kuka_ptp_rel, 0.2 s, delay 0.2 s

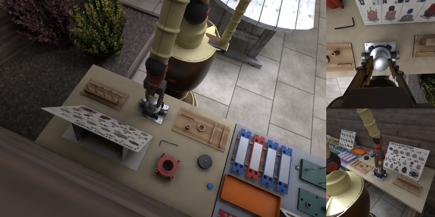R joints 4 -1 42 114 0 25 -4, 425 -24 920, 1 0 -100, 0 -100 0, 47. Torso joints 256. Base. Camera 827 124 1756, -41 -9 -91, -39 92 8

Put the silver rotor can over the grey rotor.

GRIP(58.2)
